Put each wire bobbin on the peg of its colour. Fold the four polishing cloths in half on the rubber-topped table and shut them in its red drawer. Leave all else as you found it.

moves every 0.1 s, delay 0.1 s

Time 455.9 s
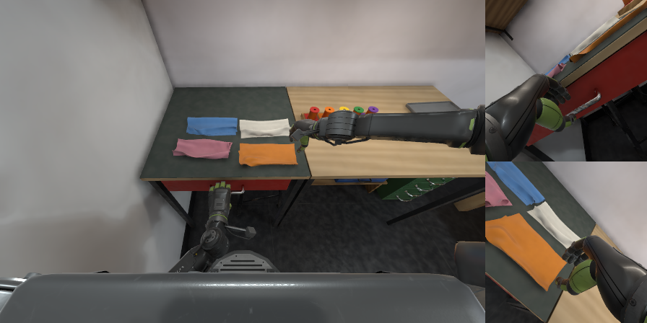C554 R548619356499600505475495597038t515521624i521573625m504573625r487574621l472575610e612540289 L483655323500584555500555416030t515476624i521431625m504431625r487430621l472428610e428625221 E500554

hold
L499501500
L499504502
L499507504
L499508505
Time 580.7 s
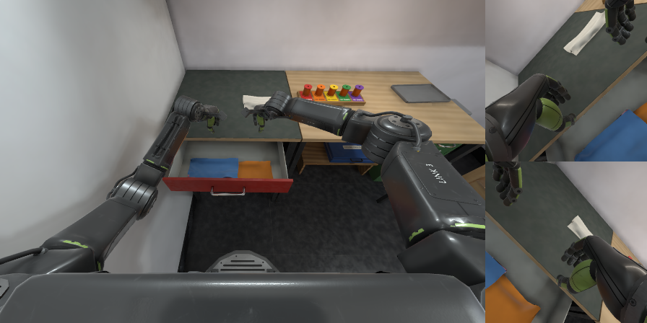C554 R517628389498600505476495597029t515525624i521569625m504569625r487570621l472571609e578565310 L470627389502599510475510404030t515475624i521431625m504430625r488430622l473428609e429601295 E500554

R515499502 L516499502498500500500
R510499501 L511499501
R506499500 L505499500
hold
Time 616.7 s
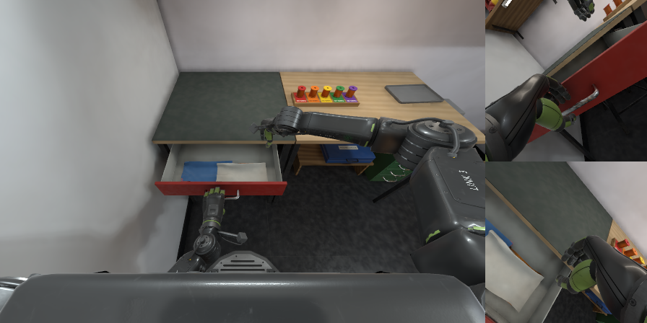C554 R522630369500600500476500597029t515525624i521569625m504569625r487570622l472572609e591563305 L477663321501584555499555416029t515475624i521431625m504431625r487430622l473428609e426624216 E500554

L499506503
L500505503
L500504502
L499504502
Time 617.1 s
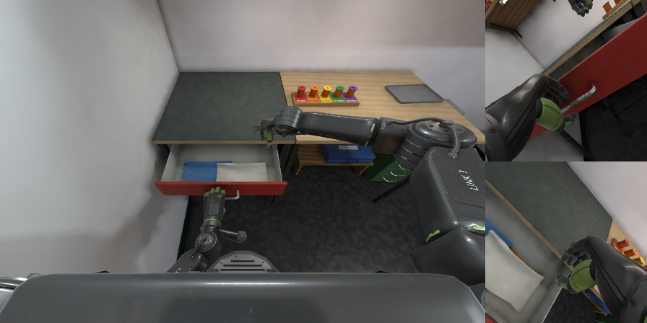C554 R522630369500600500476500597029t515525624i521569625m504569625r487570622l472572609e591563305 L477667323501584555499555416029t515475624i521431625m504431625r487430622l473428609e427625218 E500554

L499503502
L500502501
L500501500
hold
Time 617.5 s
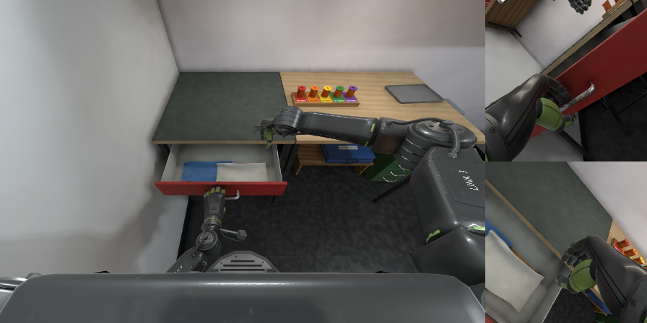C554 R522630369500600500476500597029t515525624i521569625m504569625r487570622l472572609e591563305 L477668324501584555499555416029t515475624i521431625m504431625r487430622l473428609e428625219 E500554

hold
Lt500496500i500505500m500505500r500505500l500505500
hold
Lt500499500i500501500m499500500
Lt501491498i500504499m500501499
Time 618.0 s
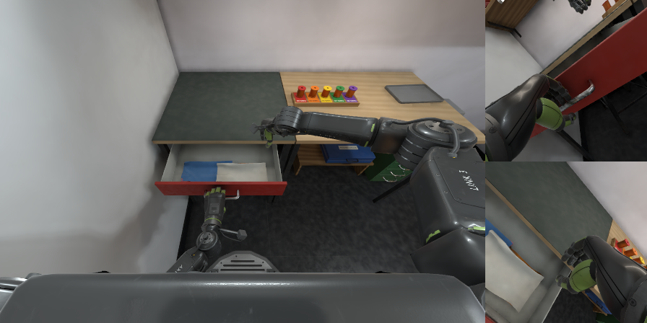C554 R522630369500600500476500597029t515525624i521569625m504569625r487570622l472572609e591563305 L477669324501584555499555416023t515472624i521434625m504434625r487434622l472432609e428625219 E500554

Lt500496500i500505500m500505500r500505500l500504500
Li500504500m500504500l500505500
Lt500499501i500503501m500504501
Lt500498499i500502499m500500499r500502499l500505500
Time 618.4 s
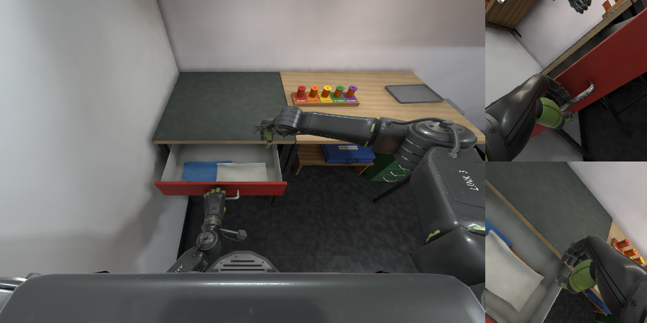C554 R522630369500600500476500597029t515525624i521569625m504569625r487570622l472572609e591563305 L477669324501584555499555416015t515467624i521438625m504437625r487437622l473435609e428625219 E500554

Lt501486495i499507497m500503498r500504499l500501500
Lt503477490i499512495m501506497r501505498l500502500
Lt503476489i499514494m501507497
Lt503477489i500515494r501506498
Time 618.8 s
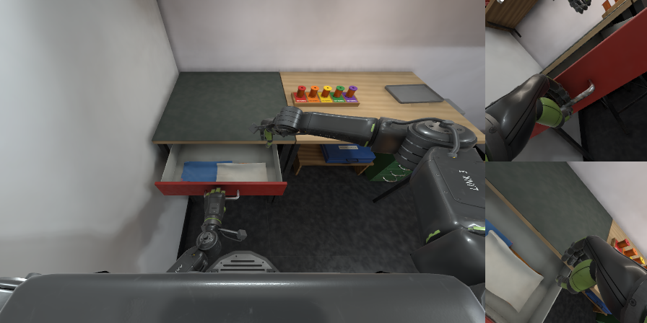C554 R522630369500600500476500597029t515525624i521569625m504569625r487570622l472572609e591563305 L477669324500584555499555416005t516460622i521441624m504440624r487439622l473439609e428625219 E500554

Lm500507497l500502500
Li499515495
Lt503477489i498515494m500508497l500502500
Li498516494
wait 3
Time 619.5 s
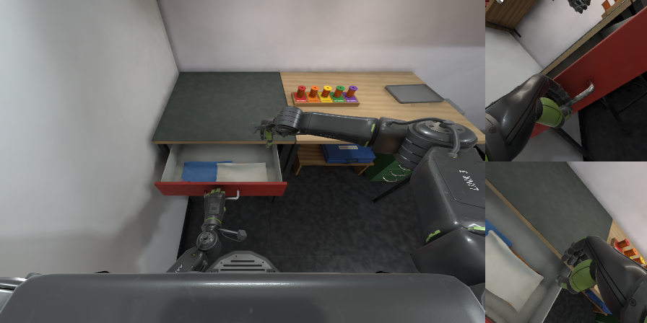C554 R522630369500600500476500597029t515525624i521569625m504569625r487570622l472572609e592563305 L477669324500584555499555416003t516460622i520443624m504441624r488440622l472442609e428625219 E500554

B501500500
Lt503475489m500507498l501501500 B503500500
B504500500
B505500500
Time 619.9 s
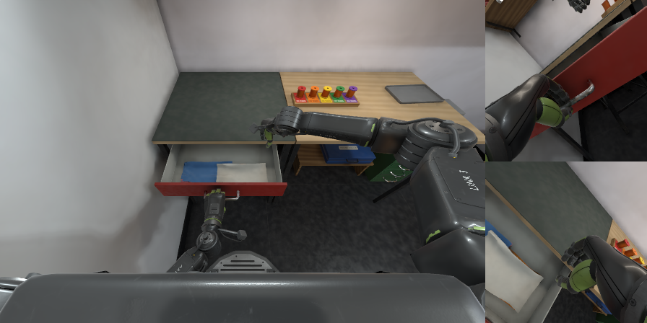C554 R522630369500600500476500597029t515525624i521569625m504569625r487570622l472572609e592563305 L477669324500584554499554416001t516460622i520444624m504443624r488441621l473442609e428625219 E500554

Lt503474487l500502499 B507500500
Li500512495m500503499 B508500500
B508500500
B509500500
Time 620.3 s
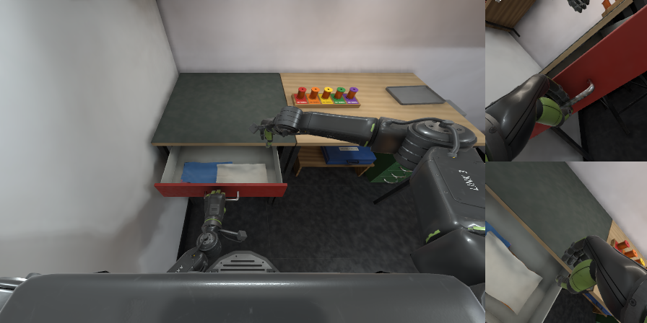C554 R522630369500600500476500597029t515525624i521569625m504569625r487570622l472572609e591563305 L477670323500584554499554416000t515459622i520446623m504445623r488443621l473442609e428625219 E500554

B510500500
B510500500
B510499500
B510499500
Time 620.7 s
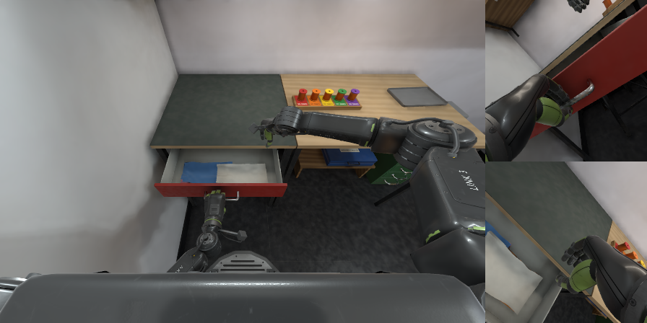C554 R522630369500600500476500597029t515525624i521569625m504569625r487570622l472572609e591563305 L477670323500584554499554416000t515459622i520446623m504446623r488443621l473442609e428625219 E500554

B510500501
B510500500
Li501511496 B509500500
B508500500
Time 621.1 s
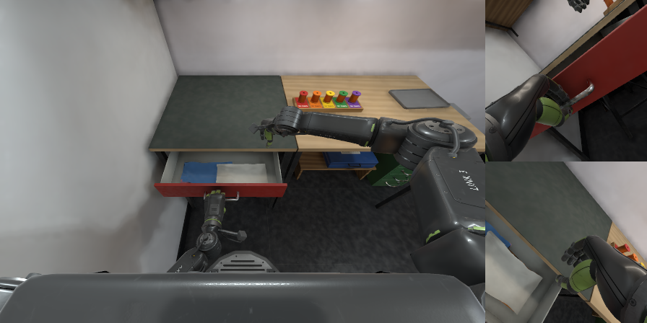C554 R522630369500600500476500597029t515525624i521569625m504569625r487570622l472572609e592563304 L477670323500584554499554416000t515459622i520446623m504446623r488443621l473442609e428625218 E500554

B507500500
Li499510496 B506500500
B505500500
B504500500
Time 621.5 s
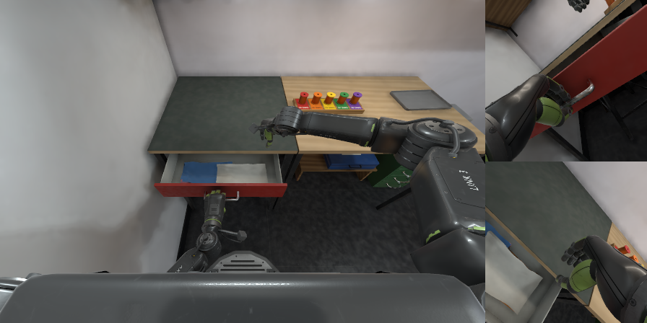C554 R522630369500600500476500597029t515525624i521569625m504569625r487570622l472572609e592563304 L477670323500584554499554416000t516459622i522447624m504446623r488443621l473442609e428625219 E500554

B503500500
hold
B501500500
B502500500
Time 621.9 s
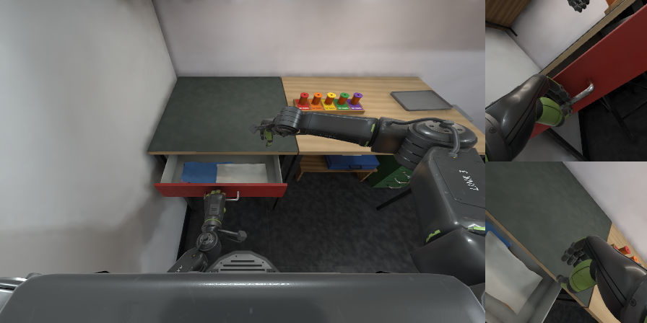C554 R522630369500600500476500597029t515525624i521569625m504569625r487570622l472572609e592563305 L477670323500584554499554416000t516459622i522446624m504446623r488443621l473442609e428625219 E500554

Lr500502500 B503500500
B505500500
B506500500
B508500500
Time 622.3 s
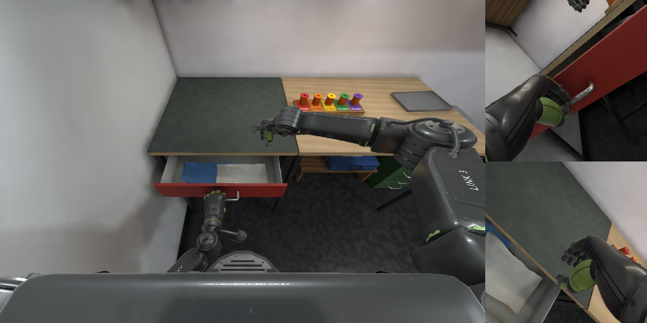C554 R522630370500600500476500597029t515525624i521569625m504569625r487570622l472572609e592563305 L477670324500584554499554416000t516459622i522446624m504446623r488443621l473442609e428625219 E500554

Lr500503499 B509500500
B509499500
B509499501
B510500501
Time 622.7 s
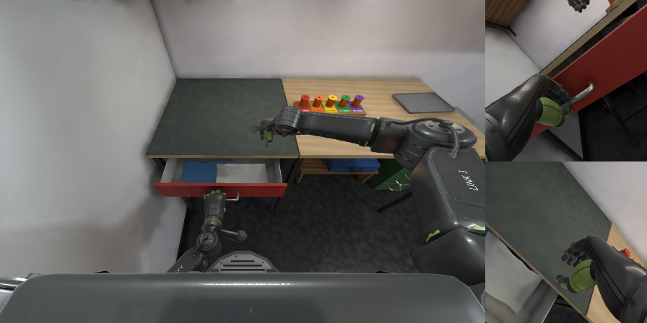C554 R522630369500600500476500597029t515525624i521569625m504569625r487570622l472572609e592563304 L477670323500584554499554416000t516459622i522446624m504446623r488443621l473442609e428625219 E500554

B510500500
Lt504474487 B510500500
B510500500
B509500500
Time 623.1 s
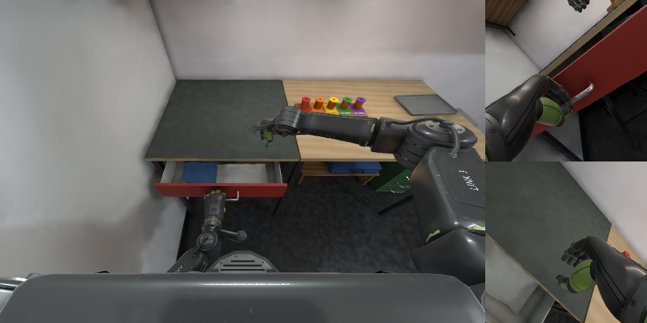C554 R522630369500600500476500597029t515525624i521569625m504569625r487570622l472572609e592563304 L477670323500584554499554416000t516459622i522447624m504446623r488443621l473442609e428625219 E500554

B507500500
B506500500
B505500500
Lm500502499 B504500500
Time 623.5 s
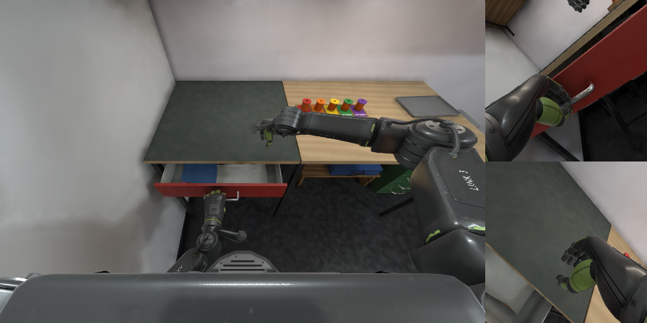C554 R522630369500600500476500597029t515525624i521569625m504569625r487570622l472572609e592563304 L477670323500584554499554416000t516459622i522446624m504446623r488443621l473442609e428625219 E500554

hold
hold
B501500500
B503500500
